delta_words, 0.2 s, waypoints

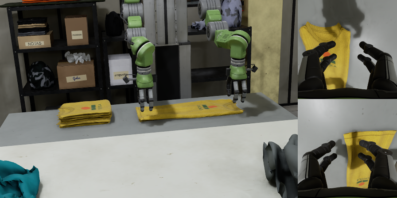R -42 541 1692, -2 99 14, -13 -14 98, 56, tips 18 -36 147, 18 36 146, -18 36 146, -18 -36 146. L 359 540 1745, -2 99 12, 14 12 -98, 56, tips 19 36 147, 18 -36 146, -18 -36 146, -18 36 146. Base. Camera 628, -1 29 96, 100 5 0

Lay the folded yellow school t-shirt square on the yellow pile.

R left 1 up 11 away 5 tipnear 3 tipright 1 close 1t500500500i500500500m500500500r500500500 L left 1 up 10 away 7 tipnear 3 tipright 1 open 1i500500500m500500500r500500500
